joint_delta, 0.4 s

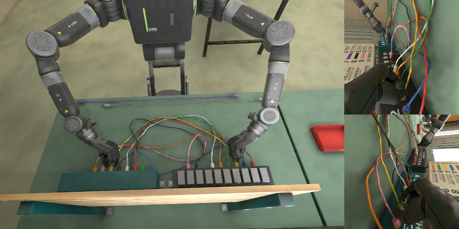R joints 94 43 -131 73 20 19 12, 630 -243 61, 72 2 -69, -1 100 1, 9, tips 15 30 124, 15 64 126, 7 43 74, -10 41 66, -22 39 59. L joints 89 46 -123 65 4 28 23, 637 289 60, 72 -3 -69, 3 100 -2, 0, tips 17 -40 125, 16 -52 126, 6 -45 64, -10 -42 57, -22 -41 51. Torso joints 325. Base. Camera 832 32 809, -50 -1 -87, 4 100 -3

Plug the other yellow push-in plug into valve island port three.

R500499500499500501500499t500499500i500500500m500500500r500500500l500500500 L502499498499500501503510t498510500i499487500m500502508r500501508l501502508 B500500500
